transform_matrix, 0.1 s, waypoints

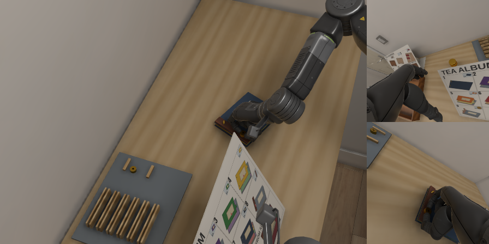R 399 -408 23, 0 0 -100, 62 -78 0, 5, tips 18 32 107, 19 60 108, 7 45 63, -10 42 56, -22 42 51. L 588 171 318, 0 0 -100, -100 0 0, 96, tips 15 12 123, 21 -106 124, 4 -106 125, -13 -107 122, -28 -104 102. Base. Camera 649 405 1116, -6 -63 -78, -99 13 -2
right matrix: 0.783 0.622 0.001 0.399 0.622 -0.783 0.000 -0.408 0.001 0.001 -1.000 0.023; gripper: 0.005; thumb: 0.018 0.032 0.107; index: 0.019 0.060 0.108; middle: 0.007 0.045 0.063; ring: -0.010 0.042 0.056; little: -0.022 0.042 0.051
left matrix: 0.000 -1.000 -0.004 0.588 -1.000 0.000 -0.001 0.171 0.001 0.004 -1.000 0.318; gripper: 0.096; thumb: 0.015 0.012 0.123; index: 0.021 -0.106 0.124; middle: 0.004 -0.106 0.125; ring: -0.013 -0.107 0.122; little: -0.028 -0.104 0.102
base: 0.000 0.000 0.000

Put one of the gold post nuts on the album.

right matrix: 0.811 0.585 -0.003 0.398 0.585 -0.811 0.000 -0.408 -0.002 -0.001 -1.000 0.022; gripper: 0.000; thumb: 0.017 0.038 0.104; index: 0.020 0.051 0.103; ring: -0.010 0.043 0.056; little: -0.021 0.041 0.051
left matrix: 0.001 -1.000 -0.002 0.587 -1.000 -0.001 0.000 0.171 0.000 0.002 -1.000 0.318
